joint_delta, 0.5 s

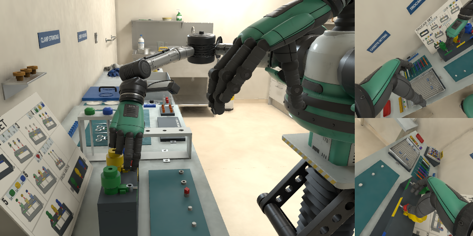R joints 93 30 -97 85 111 -51 -46, 510 9 158, 13 0 -99, 0 100 0, 36, tips 14 21 124, 23 73 126, 6 72 125, -10 40 66, -21 39 60. L joints 89 91 -45 138 94 -94 48, 323 276 377, 0 0 -100, -100 0 0, 96, tips 15 12 123, 21 -106 124, 4 -106 125, -13 -107 122, -28 -104 102. Torso joints 346. Base. Camera 476 653 483, -11 -94 -32, -99 11 2

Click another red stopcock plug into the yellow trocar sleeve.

R471495497482494513479501t502500500i500500500m500501500r500500500l500500500 L497490497492492497499500 T499 B500500500
